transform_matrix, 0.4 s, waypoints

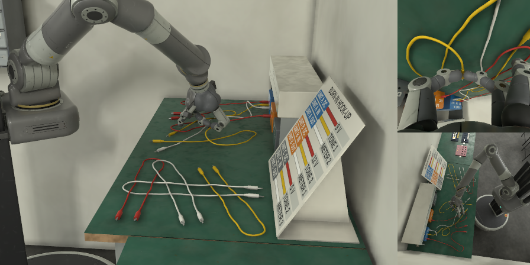R 592 -102 32, 38 26 -89, -43 90 8, 2, tips 0 -16 158, 30 110 169, 0 10 160, -30 100 174. Base. Camera -120 -1391 560, 43 83 -35, 89 -46 0
matrix: -0.820 -0.432 0.375 0.592 -0.352 0.898 0.264 -0.102 -0.451 0.084 -0.888 0.032; gripper: 0.002; thumb: 0.000 -0.016 0.158; index: 0.030 0.110 0.169; middle: 0.000 0.010 0.160; ring: -0.030 0.100 0.174
base: 0.000 0.000 0.000

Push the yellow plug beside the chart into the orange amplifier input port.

matrix: -0.830 -0.408 0.381 0.596 -0.326 0.908 0.262 -0.101 -0.453 0.093 -0.887 0.033; gripper: 0.000; thumb: 0.000 -0.007 0.153; index: 0.030 0.102 0.173; middle: 0.000 -0.003 0.152; ring: -0.030 0.096 0.175
